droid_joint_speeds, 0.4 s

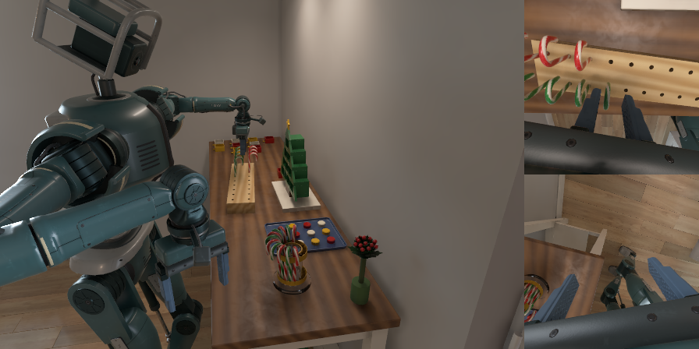R joints 113 90 -109 134 -87 93 -86, 301 -344 240, 0 0 -100, -77 -64 0, 96. L joints 116 106 -117 97 -98 91 172, 280 590 174, -4 0 -100, -1 -100 0, 30. Torso joints 475. Base. Camera 458 -819 679, -6 91 -40, 100 6 -3

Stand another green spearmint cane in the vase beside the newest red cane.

[0.00, 0.00, 0.00, 0.00, 0.00, 0.00, 0.00, 0.13, -0.02, 0.00, -0.02, -0.01, 0.00, -0.05, 0.00, 0.73, 0.000, 0.000, 0.000, 0.000]
